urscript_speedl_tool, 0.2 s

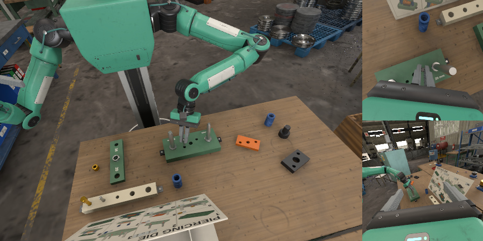R -494 279 367, 97 16 -17, -17 -2 -99, 110. L -36 611 446, -13 92 -38, -95 0 31, 9. Base. Camera 697, -6 74 67, 100 8 0

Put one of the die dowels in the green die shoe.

speedl(in_tool([0.000, 0.000, 0.000, 0.00, 0.00, 0.00]), a=5) # right
rq_move(0) # right
speedl(in_tool([-0.015, 0.000, 0.020, 0.00, 0.00, 0.00]), a=5) # left
rq_move(255) # left
set_base([0.000, 0.000, 0.00])
